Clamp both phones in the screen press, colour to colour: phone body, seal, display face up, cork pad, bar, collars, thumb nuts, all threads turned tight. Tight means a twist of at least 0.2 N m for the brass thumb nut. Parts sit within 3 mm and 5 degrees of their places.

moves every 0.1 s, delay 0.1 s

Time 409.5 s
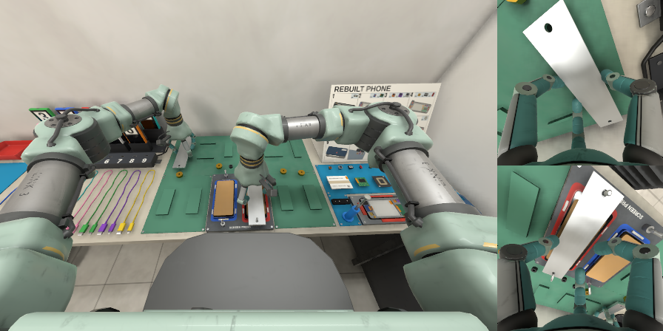C548 R501615324501600502400501495048t500461642i524514633m474515633e570553324 L430627384500600500400500496053t500542646i524480644m477480644e408557318 E500548

Rt500510493i495497500m505497500
Rt500508496i496498500m505497500
Rt500506499
Rt500505500
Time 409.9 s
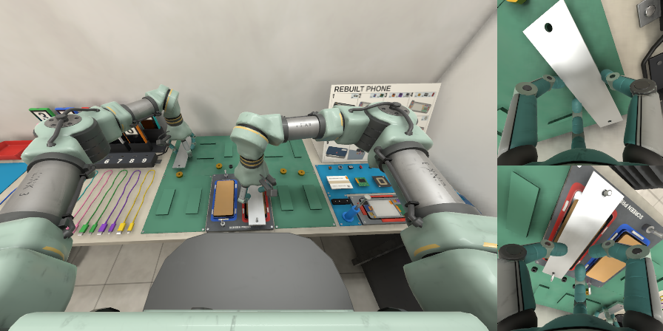C548 R501615324501600502400501495030t500473633i518511633m482511633e570553324 L430627384500600500400500496053t500542646i523480644m477480644e408557318 E500548

Rt500504500
R501498500t500503499i499499499m501499499
R502495505500496500500t500504498i495497497m505497497
R505492512500490500500t500501499i499499499m501499499 L501497498
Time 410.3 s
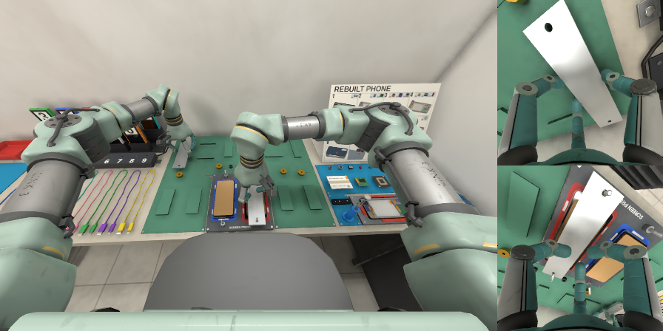C548 R501615324501600502400501495024t500478632i517510632m484509632e570553324 L430627384500600500400500496053t500542646i523480644m477480644e408557317 E500548

R510491525500477500500t500503499i496498498m504498498 L501491497
R515493538499465500500t500501501i502501501m497502501 L504485495
R519495550499454499500 L512480485
R522497557499448500500i503502502m497502502 L522478474500500500500
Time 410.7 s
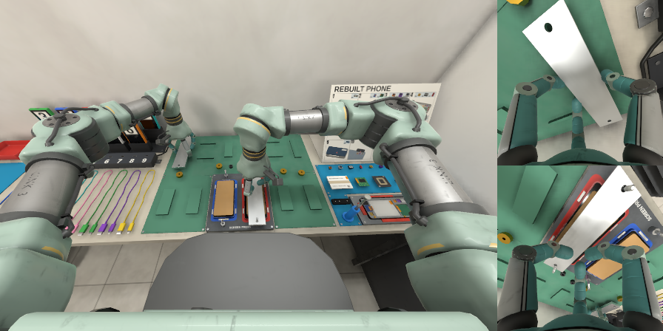C548 R505612332501600502405501470019t500480632i515508631m485508631e575547322 L432624383500600500400500496053t500543647i523480644m477480644e408554316 E500548

R523498561499445500500 L533478461
R523500561499444500500 L540479452
R521506555500447500500 L545482447
R518514546500452500500 L546484445
